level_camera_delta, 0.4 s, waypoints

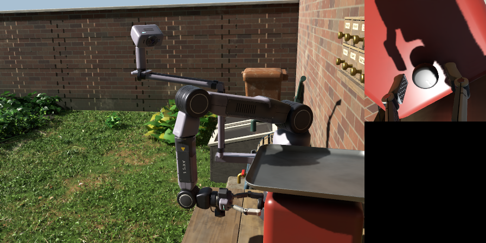R 195 506 993, 95 0 -31, 29 -34 89, 49. Camera 655, -1 26 97, 100 3 0

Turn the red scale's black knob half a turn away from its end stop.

R505500499500500500500
